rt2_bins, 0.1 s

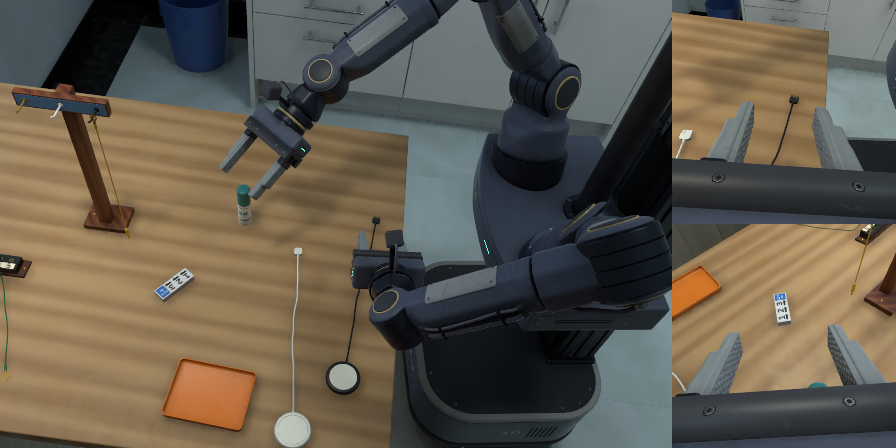R 662 62 166, 64 55 -53, 64 -77 -2, 72. L 425 157 119, 0 -92 -39, -100 2 -4, 49. Camera 592 815 1009, -8 -61 -79, -100 4 7

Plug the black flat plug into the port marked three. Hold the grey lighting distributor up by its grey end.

0 138 140 118 124 132 125 88 126 115 122 132 129 122 141
